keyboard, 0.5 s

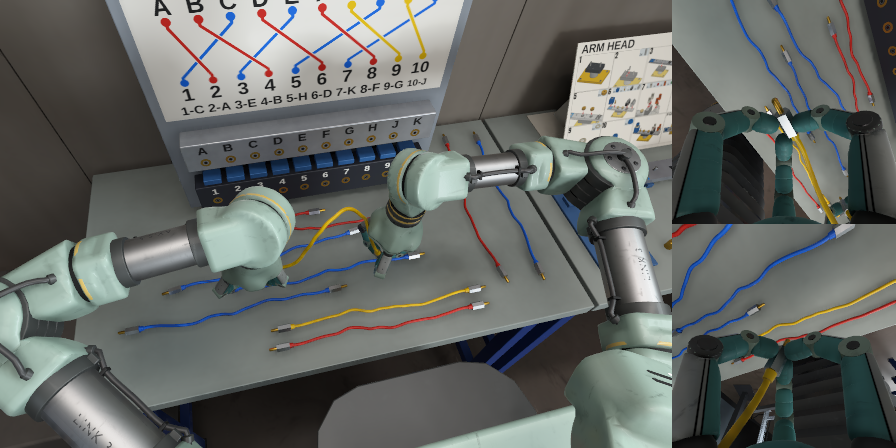R 106 697 402, -12 99 1, 69 9 -71, 10, tips 0 -15 131, 9 4 130, -12 7 131. L -127 639 334, -20 95 23, -22 -28 93, 15, tips 0 17 133, 12 -7 132, -12 -7 132. Base. Camera 1698, 3 82 57, 100 -3 0

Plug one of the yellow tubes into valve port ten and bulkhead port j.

R> d19 r17 w3 e1 l4 x10 L> d39 f126 w9 k11 l3 x14 thumb 0 -2 -2 index -1 1 0 middle 2 0 -1
